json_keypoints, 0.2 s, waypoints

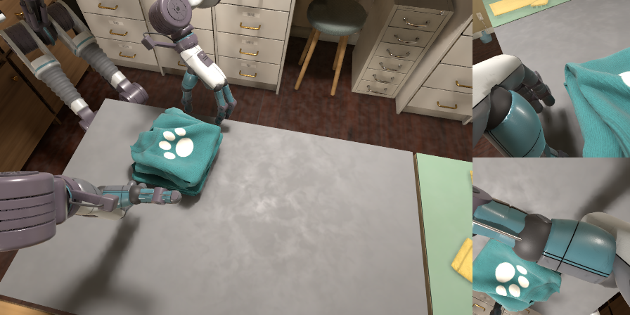R 752 -204 171, -45 82 -34, 15 -31 -94, 109, tips 154 1 39, 30 130 153, 6 130 155. L 696 50 55, 10 -33 -94, -95 -32 1, 73, tips 21 -11 153, 30 -104 154, 6 -105 154. Base. Camera 1096 -282 694, -32 38 -87, 76 65 0
{"right": {"points": [806.1, -303.1, 212.6, 742.3, -184.3, 232.0, 762.1, -223.9, 110.9], "thumb": [153.7, 0.6, 39.1], "index": [29.9, 129.8, 153.5], "middle": [5.6, 130.2, 154.8]}, "left": {"points": [684.8, 88.7, 168.1, 652.5, 34.5, 56.0, 740.4, 64.5, 54.6], "thumb": [21.0, -11.3, 153.2], "index": [30.3, -104.5, 154.2], "middle": [5.6, -104.7, 154.0]}, "base": [0.0, 0.0, 0.000]}

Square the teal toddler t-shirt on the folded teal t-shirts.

{"right": {"points": [805.9, -302.7, 212.7, 742.1, -183.8, 232.2, 762.0, -223.5, 110.9], "thumb": [153.7, 0.5, 39.1], "index": [30.0, 129.7, 153.9], "middle": [5.6, 130.4, 154.8]}, "left": {"points": [688.1, 77.8, 168.3, 655.8, 23.5, 56.2, 743.7, 53.5, 54.8], "thumb": [21.1, -11.0, 153.2], "index": [30.3, -103.9, 154.2], "middle": [5.6, -104.1, 154.1]}, "base": [0.2, -0.2, 0.000]}
